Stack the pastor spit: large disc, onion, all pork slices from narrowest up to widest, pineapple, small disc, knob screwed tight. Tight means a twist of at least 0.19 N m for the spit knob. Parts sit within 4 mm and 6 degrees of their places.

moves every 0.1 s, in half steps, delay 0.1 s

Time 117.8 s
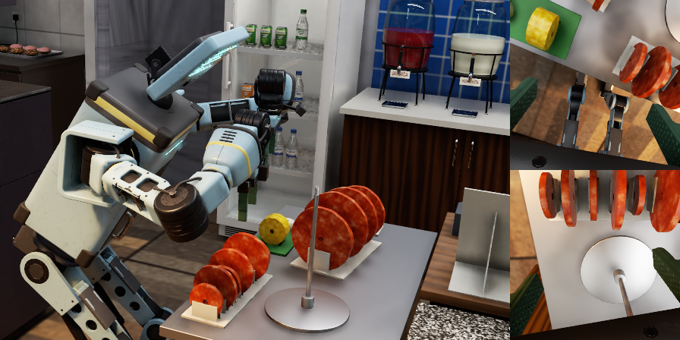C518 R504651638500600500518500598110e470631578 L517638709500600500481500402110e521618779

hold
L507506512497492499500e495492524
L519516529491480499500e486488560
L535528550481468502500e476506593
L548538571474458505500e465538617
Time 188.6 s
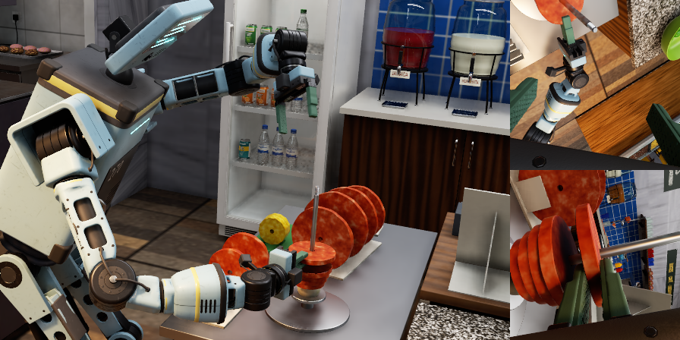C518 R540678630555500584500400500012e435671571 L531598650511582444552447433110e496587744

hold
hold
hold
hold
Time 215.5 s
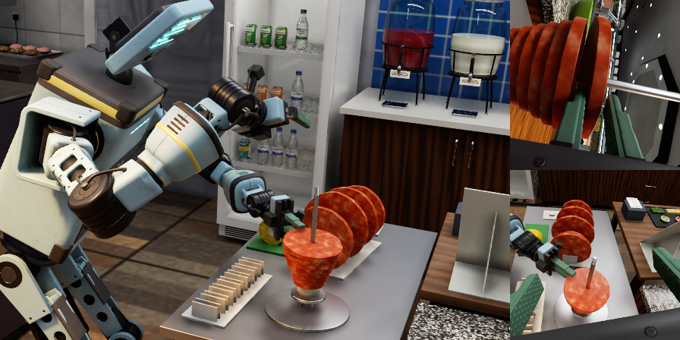C518 R520591607550543575586463464110e437614541 L540669650545500411500400500026e474663766

L500502500
hold
hold
L500500500
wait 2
L489498520
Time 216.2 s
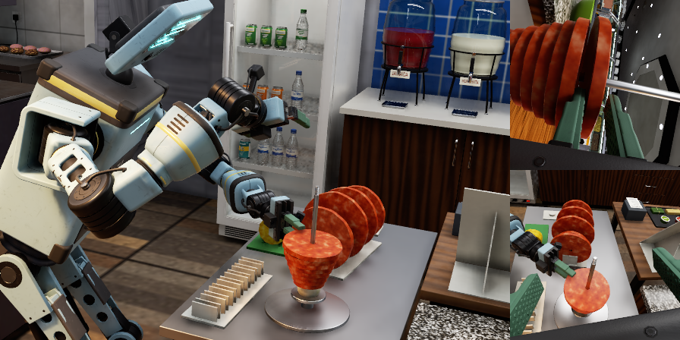C518 R520591607550543575586463464110e437614541 L540669650545500411500400500021e474663766

L479498542502500499511
L478500551509500496500
L482500549521498493500
L490502554538498488500
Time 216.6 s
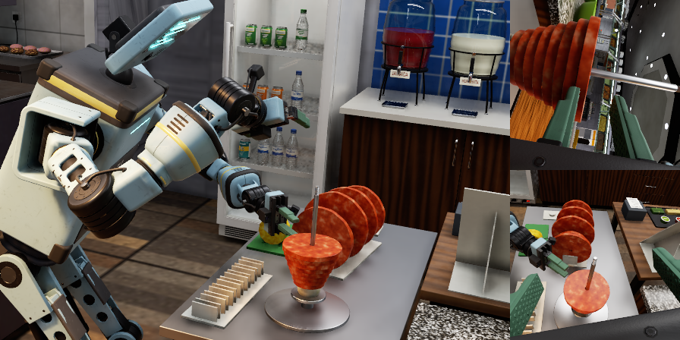C518 R520591608550543575586463464110e437614541 L536669658546504411498400495032e471662773

L498500562552502484500e520424563
L507494569558506484500e538390564
L512492573558506484500e537378556
L512492575559508486500e530380544
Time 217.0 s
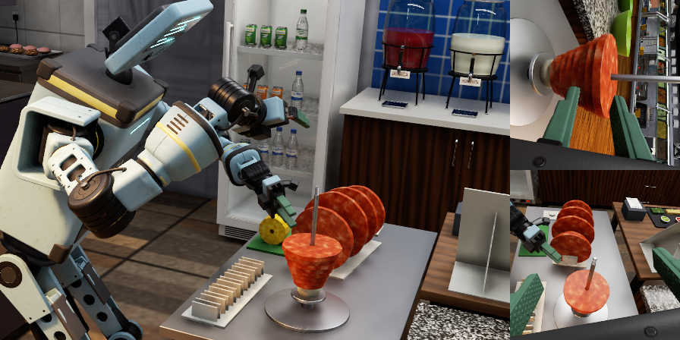C518 R520591608550543575586463464110e437614541 L536668672546532417486411458032e474649785

L518488577561510485500
L518490577561512485500
L520490578559514486500
L523494579559516486500
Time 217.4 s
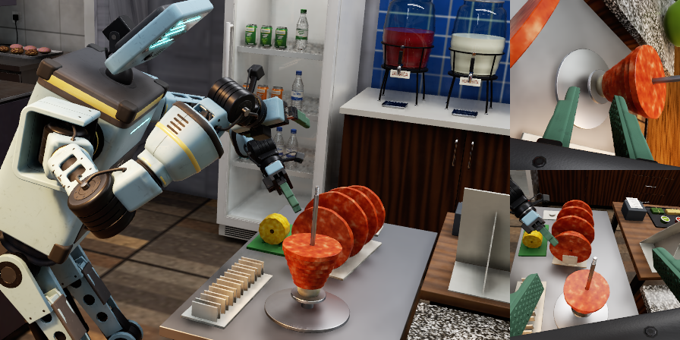C518 R520591607550543575586463464110e437614541 L539666689547560435472440425032e478626793

L529496583560516488500
L531502583559518490500
L534508579556520494500
L531510567547518497500e511468489
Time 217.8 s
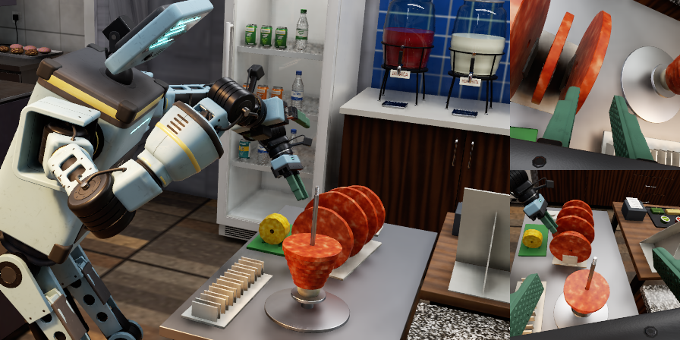C518 R520591607550543575586463464110e437614541 L545666707546579460457481412032e479614795

L524510551536514502500
L514504527520508502500
L504502509
hold
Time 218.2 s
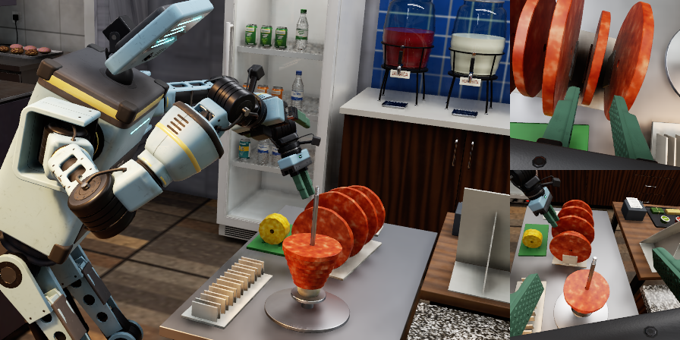C518 R520591607550543575586463464110e437614541 L550667716543587475449500414032e480609793

hold
L510514493
L523532488
L530550485
L532560484
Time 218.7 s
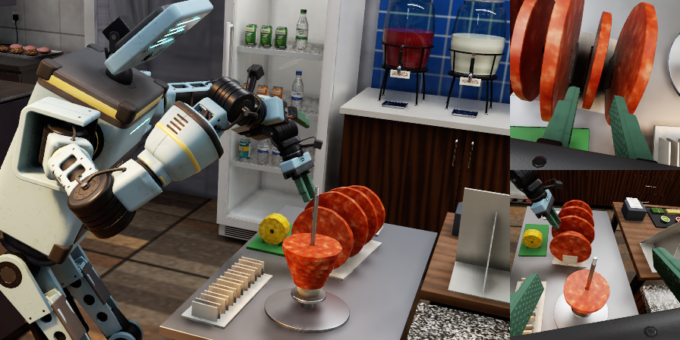C518 R520591608550543575586463464110e437614541 L552671715543587475449500414032e482611791

L529556486
L522544486
L512524493
L504508498
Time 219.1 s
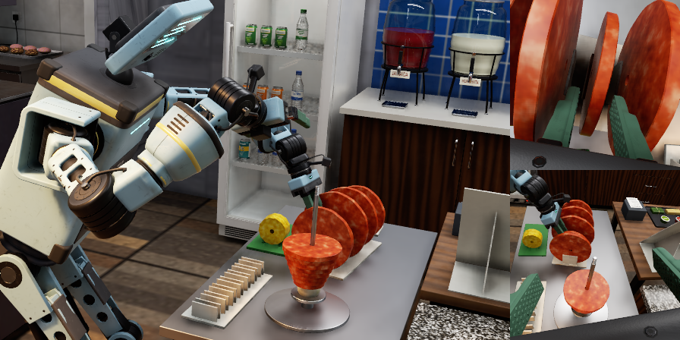C518 R520591608550543575586463464110e437614541 L558683712543587475449500414032e486616784

hold
L500500500500502500468
hold
hold
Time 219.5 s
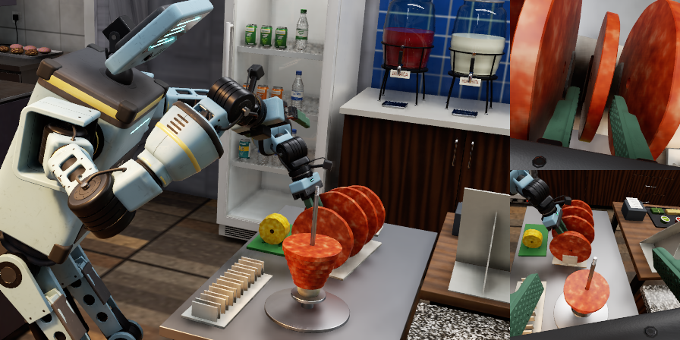C518 R520591608550543575586463464110e437614541 L559684711543587474449500414029e486617784

L500500500
hold
hold
L500472500
L500442500
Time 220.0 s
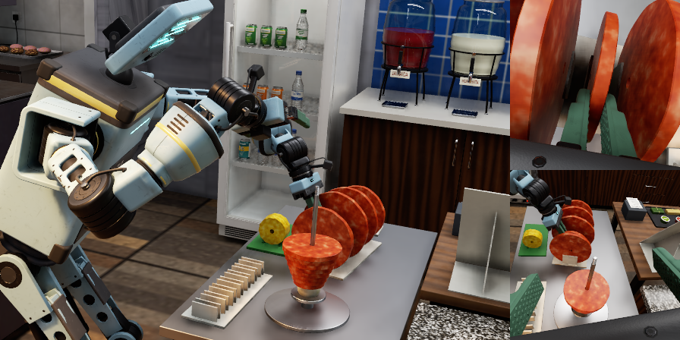C518 R520591607550543575586463464110e437614541 L559684711542587474449500414013e486617784

L501418497
L499414498499500498500
L504400500498498494500e492454512
L510388498493496490500e490452513
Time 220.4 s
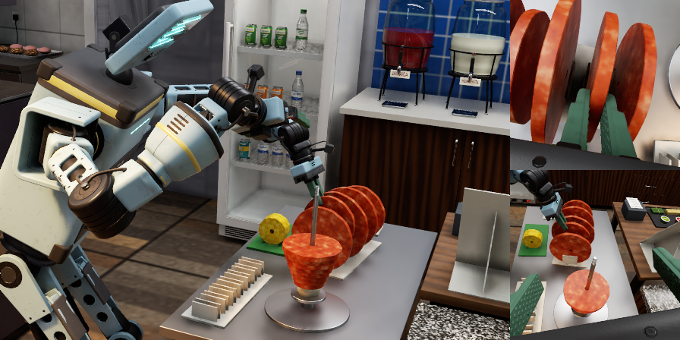C518 R520591607550543575586463464110e437614541 L559669711542587475449500414013e486611785

L514380492484492483500e487462516
L514380483474490479500e484474520
L512388471459486480500e483488522
L507406460448484485500e486500519
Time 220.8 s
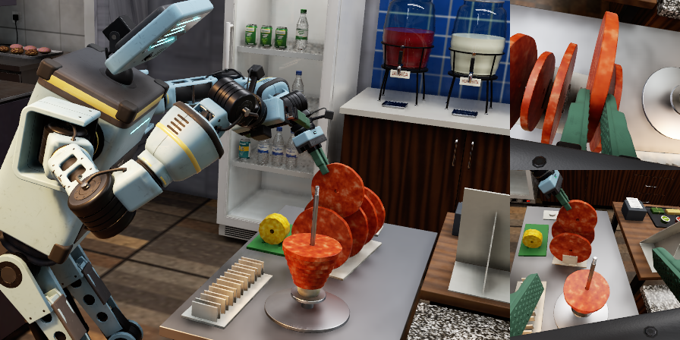C518 R520591607550543575586463464110e437614541 L561643710553578468453495412013e483602789

L501428452443484489500
L495438443439486495500
L488458440439490504500
L485464439440492508500
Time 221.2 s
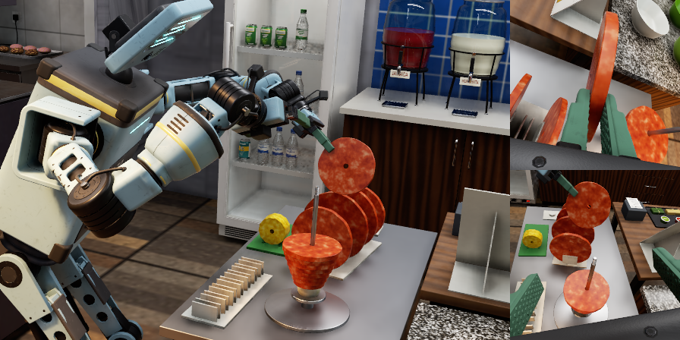C518 R520591608550543575586463464110e437614541 L561626699563556446463461416013e481604792

L481472434441496514500
L475478432442500516500
L472484429443502520500
L468492425445504524500
